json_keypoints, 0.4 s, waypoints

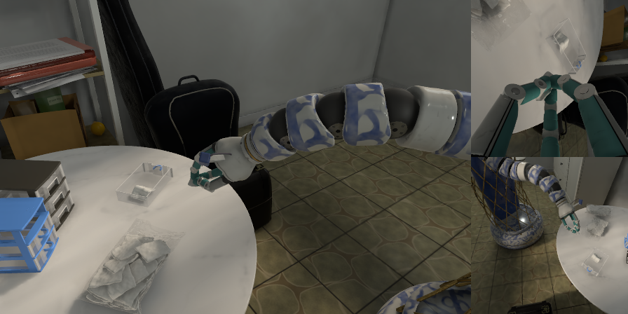R 697 -110 102, 74 -17 -65, 13 -91 38, 0, tips 0 -5 148, 6 3 148, -10 8 148. Camera 514 451 529, 16 -83 -54, -98 -19 0
{"arm": {"points": [608.5, -90.5, 179.9, 696.0, -101.2, 97.8, 698.6, -119.7, 105.5], "thumb": [0.0, -4.7, 147.8], "index": [6.0, 3.4, 148.0], "middle": [-10.1, 8.0, 148.5]}}

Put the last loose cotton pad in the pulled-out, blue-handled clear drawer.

{"arm": {"points": [784.7, -182.4, 200.0, 835.9, -165.0, 89.5, 854.2, -214.3, 103.6], "thumb": [0.0, 21.8, 129.2], "index": [-24.3, -14.2, 120.5], "middle": [22.9, -13.4, 120.8]}}
